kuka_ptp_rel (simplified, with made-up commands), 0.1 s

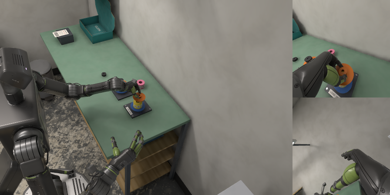R joints 3 34 34 125 -79 48 -143, 417 -286 408, 33 94 4, 86 -32 40, 96, tips 15 -12 123, 21 106 124, 4 106 125, -13 107 122, -28 104 102. L joints 42 13 -29 87 -5 -86 93, 650 178 130, 45 -27 -85, -52 -86 0, 13, tips 15 -26 124, 16 -64 125, 7 -45 63, -10 -43 56, -22 -42 51. Torso joints 451. Base. Camera 228 -889 1301, 28 63 -72, 94 -35 6

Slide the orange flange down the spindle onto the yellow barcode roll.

R: PTP_REL {A1 0.01, A2 0.00, A3 -0.01, A4 -0.05, A5 0.02, A6 0.01, A7 -0.04}
L: PTP_REL {A1 0.00, A2 -0.07, A3 -0.05, A4 -0.14, A5 -0.06, A6 0.09, A7 0.05}
L: GRIP(0.0)
L: SET_thumb({thumb_x -0.1, thumb_y 3.5, thumb_z 1.0})
L: SET_index({index_x -0.4, index_y -3.5, index_z 1.5})
